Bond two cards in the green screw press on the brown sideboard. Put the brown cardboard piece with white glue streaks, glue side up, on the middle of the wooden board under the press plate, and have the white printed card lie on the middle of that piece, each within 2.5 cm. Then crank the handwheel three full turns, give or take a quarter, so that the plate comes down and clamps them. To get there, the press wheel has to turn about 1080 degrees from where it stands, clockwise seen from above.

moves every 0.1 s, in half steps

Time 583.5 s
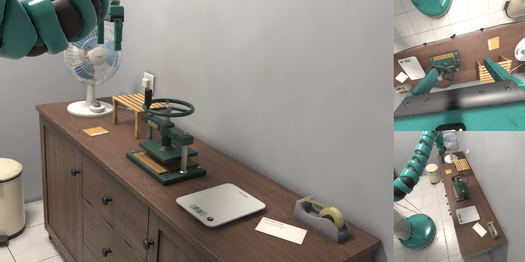C520 R433560599500600500439500580110e437500545

R498498499500500500460
R496504509503496499460e498512506
R493512527505492498460e489522517
R488524551510486497500e478522528
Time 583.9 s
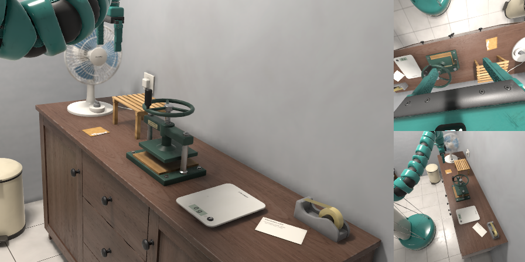C520 R433562603500600502436498577095e436502547

R484532571515478495460e468526537
R483536579517472494460e465532538
R484534582520470493460e466544536
R489528575522468494460e476542527
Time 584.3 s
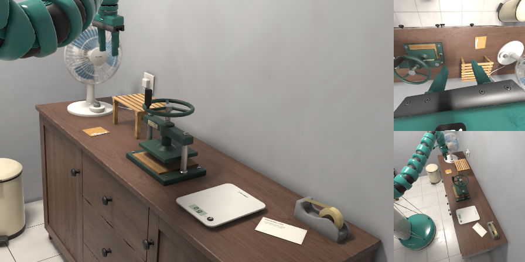C520 R430569617502599512424493565055e429508555

R490518567524468495460e488532514
R492510557524468495478e494538509
R492506553524466495500e498542506
R492500546522466494500
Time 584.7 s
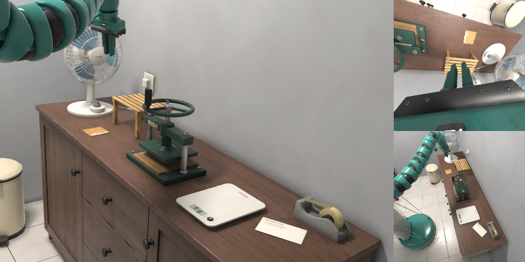C520 R428573632500596529410487541011e427515557

R490494541522468494500
R480488537525470493500
R473488534527470492500
R460490534528474490500
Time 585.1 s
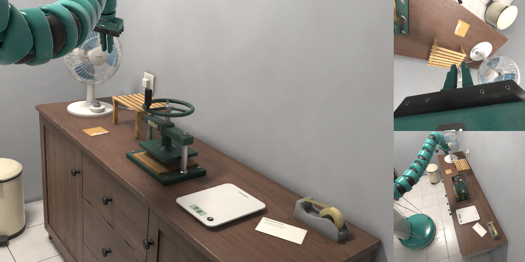C520 R424571639497590544402488518011e427521557

R447492535531478489500e479538483
R434494536531484487500e464534481
R428496533530488484500e453532483
R432502529525494486500
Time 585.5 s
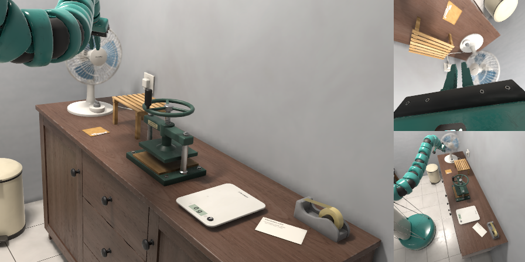C520 R411571647500579561400496506011e419527554

R448496522520496489500
R468496511512498492500
hold
R496500498
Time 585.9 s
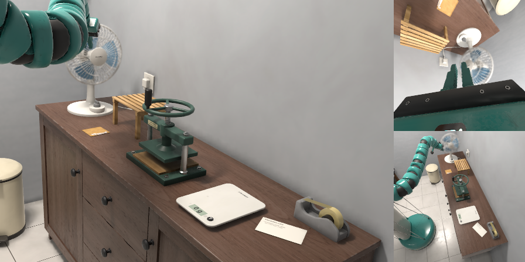C520 R405570649503575566400500505011e414529552

hold
hold
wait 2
R497496497
hold
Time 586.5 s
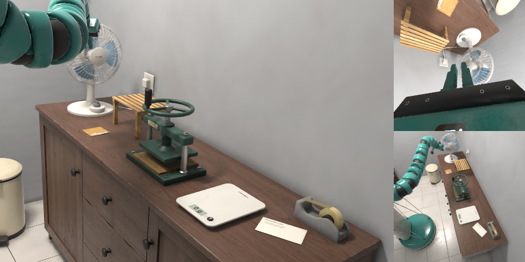C520 R405570649503575566400500505011e414530552

hold
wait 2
R499504497e502508501
R499512497
R499522497e502524501
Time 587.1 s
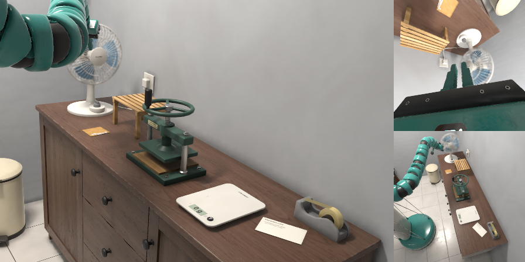C520 R405572649503575566400500505011e414531552

R498528499e500530500
R498538499e500540500
R498544499e500546500
R499552497e500554500
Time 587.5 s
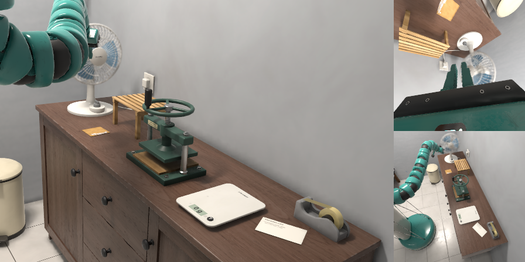C520 R405580649503575566400500505011e414539552

R499558497e501558498
R499556497e501554498
R499550497e500552500
R498542499e500544500
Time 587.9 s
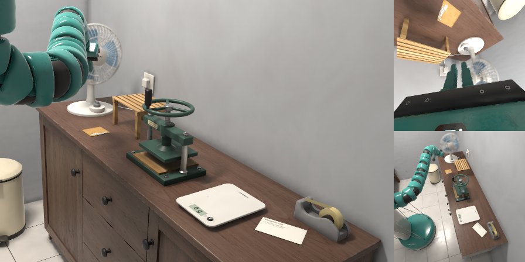C520 R405593649503575566400500505011e414551552

R498544499e502544501
R499546497e502548501
R499542497e500546500
R498542499e502544501
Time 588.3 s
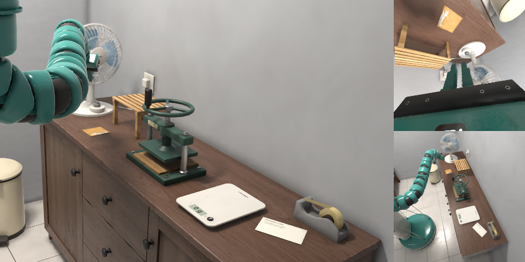C520 R405602649503575566400500505011e414560552

R498544499e502544501
R499546497e502548501
R501542498e501544498
R501542498e502544501
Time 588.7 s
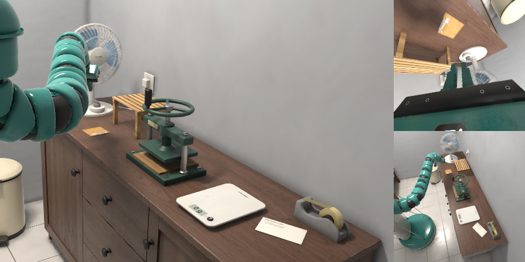C520 R405612649503575566400500505011e414570552

R498538499e500540500
R498540499e500542500
R499544497e500546500
R499538497e500542500
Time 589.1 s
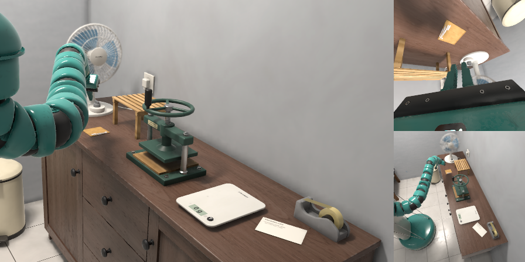C520 R405621649503575566400500505011e414579552

R498534499e500536500
R498538499e502540501
R499544497e501544498
R499546497e501546498
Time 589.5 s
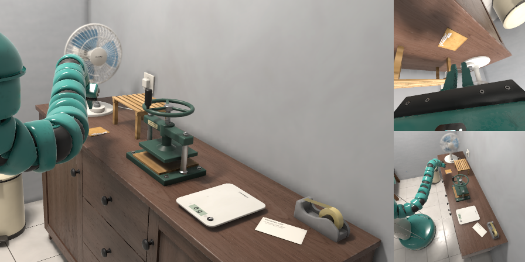C520 R405630649503575566400500505011e414587552

R500544500e500548500
R500540500e500546500
R498532499e500540500
R499524497e498528499
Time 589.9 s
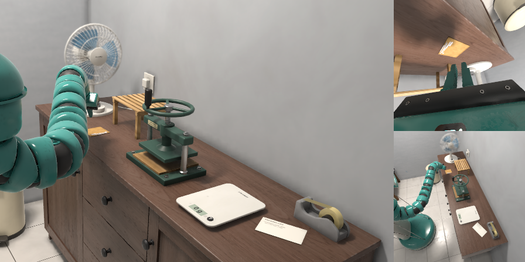C520 R405637649503575566400500505011e414596552

R499516497e500518500
hold
hold
hold
